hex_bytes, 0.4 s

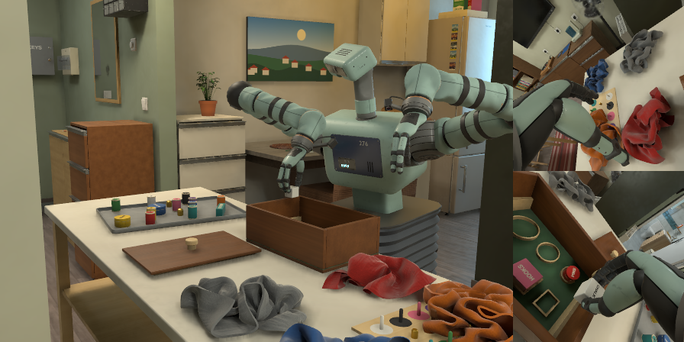R 100 299 1416, 0 100 1, -73 0 -69, 24, tips 12 20 105, 17 56 105, 4 57 106. L 315 180 1099, 0 100 0, 49 0 87, 81, tips 13 10 103, 18 -89 104, 3 -90 105. Base. Camera 442, 0 17 98, 100 0 0

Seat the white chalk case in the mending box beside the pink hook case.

90179DB787F980C8F8E2B8008008008008008008008008008017FE801800800800000800800800800800800800800800800800800
